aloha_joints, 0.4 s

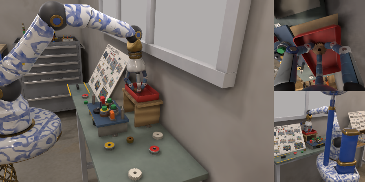R joints 1 34 35 82 -21 65 57, 561 198 141, 9 3 -100, 93 -36 7, 34, tips 0 -24 146, 22 13 147, -22 12 146. Torso joints 493. Base. Camera 567 -746 502, -1 93 -37, 100 2 2
[0.021, 0.592, 0.603, 1.423, -0.370, 1.138, 0.990, 0.24, 0.000, -0.024, 0.146, 0.022, 0.013, 0.147, -0.022, 0.012, 0.146, 0.493, 0.000, 0.000, 0.000]

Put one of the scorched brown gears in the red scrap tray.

[0.021, 0.593, 0.603, 1.425, -0.371, 1.136, 0.991, 0.28, 0.000, -0.028, 0.146, 0.024, 0.015, 0.147, -0.025, 0.014, 0.146, 0.493, 0.000, 0.000, 0.000]
